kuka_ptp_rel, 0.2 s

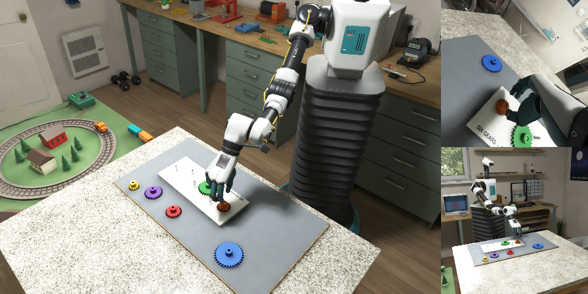R joints 49 11 51 -2 -63 14, 678 -371 91, 2 -2 -100, 94 -34 3, 33, tips 15 23 124, 24 71 125, 6 71 125, -10 40 65, -22 39 59. Torso joints 426. Base. Camera 1391 -194 869, -76 -20 -62, -24 97 -2

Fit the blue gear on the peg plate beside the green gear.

PTP_REL {A1 0.01, A2 0.00, A3 0.13, A4 0.00, A5 -0.13, A6 0.00}
GRIP(33.5)
SET_ring({ring_x 0.0, ring_y -0.1, ring_z 1.0})
